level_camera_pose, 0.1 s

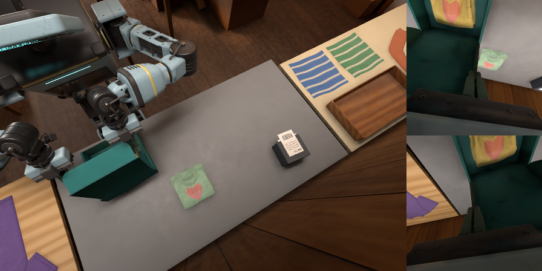R -420 689 81, 23 88 -41, 87 0 49, 3. L -221 689 195, 23 87 -42, 87 1 50, 3. Base. Camera 956, 2 94 34, 100 -2 0
R395672270523588459587500549003 L445672299523587458587501550003 B500500500

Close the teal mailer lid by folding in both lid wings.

R396672271520588458590499543004 L444672298526587459583501556004
